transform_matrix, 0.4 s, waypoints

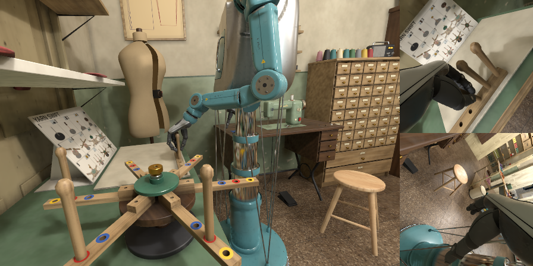R 2 -254 79, 3 28 -96, -100 -4 -4, 96, tips 15 -12 123, 21 106 124, 4 106 125. L 319 111 73, 0 0 -100, -100 5 0, 3, tips 16 -36 124, 23 -49 125, 6 -59 125. Base. Camera 204 900 329, 2 -97 -24, -100 -1 -5
right matrix: 0.047 -0.999 0.026 0.002 -0.959 -0.037 0.282 -0.254 -0.280 -0.038 -0.959 0.079; gripper: 0.096; thumb: 0.015 -0.012 0.123; index: 0.021 0.106 0.124; middle: 0.004 0.106 0.125
left matrix: -0.047 -0.999 -0.001 0.319 -0.999 0.047 -0.001 0.111 0.001 0.001 -1.000 0.073; gripper: 0.003; thumb: 0.016 -0.036 0.124; index: 0.023 -0.049 0.125; middle: 0.006 -0.059 0.125
base: 0.000 0.000 0.000

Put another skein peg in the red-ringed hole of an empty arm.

left matrix: -0.047 -0.999 -0.001 0.320 -0.999 0.047 -0.001 0.115 0.001 0.001 -1.000 0.097; gripper: 0.000; thumb: 0.015 -0.041 0.122; index: 0.022 -0.048 0.124; middle: 0.006 -0.055 0.124
